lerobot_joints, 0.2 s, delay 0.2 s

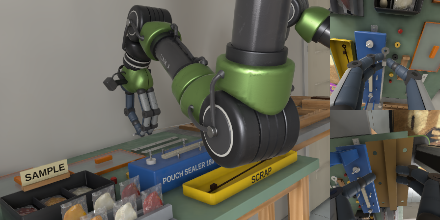R joints -20 -18 144 -13 -88 -164, 357 -145 135, 0 0 -100, -100 0 0, 38, tips 0 -28 129, 12 28 130, -12 28 130. L joints -16 6 118 -9 -88 -166, 512 111 123, -4 -1 -100, 100 1 -4, 3, tips 0 10 145, 12 -11 146, -12 -10 147. Torso joints 608. Base. Camera -113 570 292, 75 -64 -17, -66 -75 -9
{"right_j1.pos": -20.1, "right_j2.pos": -17.8, "right_j3.pos": 144.2, "right_j4.pos": -12.6, "right_j5.pos": -88.3, "right_j6.pos": -164.1, "right_grip.pos": 31, "right_thumb_x.pos": 0.0, "right_thumb_y.pos": -27.6, "right_thumb_z.pos": 129.4, "right_index_x.pos": 11.5, "right_index_y.pos": 28.0, "right_index_z.pos": 130.4, "right_middle_x.pos": -11.5, "right_middle_y.pos": 28.0, "right_middle_z.pos": 130.4, "left_j1.pos": -16.1, "left_j2.pos": 6.4, "left_j3.pos": 118.0, "left_j4.pos": -9.5, "left_j5.pos": -87.5, "left_j6.pos": -165.8, "left_grip.pos": 3, "left_thumb_x.pos": 0.0, "left_thumb_y.pos": 10.1, "left_thumb_z.pos": 145.4, "left_index_x.pos": 11.5, "left_index_y.pos": -11.0, "left_index_z.pos": 146.0, "left_middle_x.pos": -11.5, "left_middle_y.pos": -9.8, "left_middle_z.pos": 146.6, "t1.pos": 608.1, "forward.pos": 0.0, "left.pos": 0.0, "turn_left.pos": 0.0}

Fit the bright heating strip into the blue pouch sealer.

{"right_j1.pos": -20.1, "right_j2.pos": -17.7, "right_j3.pos": 144.1, "right_j4.pos": -12.5, "right_j5.pos": -88.3, "right_j6.pos": -164.1, "right_grip.pos": 19, "right_thumb_x.pos": 0.0, "right_thumb_y.pos": -16.3, "right_thumb_z.pos": 124.1, "right_index_x.pos": 11.5, "right_index_y.pos": 21.7, "right_index_z.pos": 129.2, "right_middle_x.pos": -11.5, "right_middle_y.pos": 20.3, "right_middle_z.pos": 128.3, "left_j1.pos": -18.6, "left_j2.pos": 0.1, "left_j3.pos": 124.2, "left_j4.pos": -10.5, "left_j5.pos": -88.6, "left_j6.pos": -163.7, "left_grip.pos": 0, "left_thumb_x.pos": 0.0, "left_thumb_y.pos": 2.6, "left_thumb_z.pos": 142.2, "left_index_x.pos": 11.5, "left_index_y.pos": -5.0, "left_index_z.pos": 143.5, "left_middle_x.pos": -11.5, "left_middle_y.pos": -2.8, "left_middle_z.pos": 144.1, "t1.pos": 608.2, "forward.pos": 0.2, "left.pos": 0.2, "turn_left.pos": 0.0}
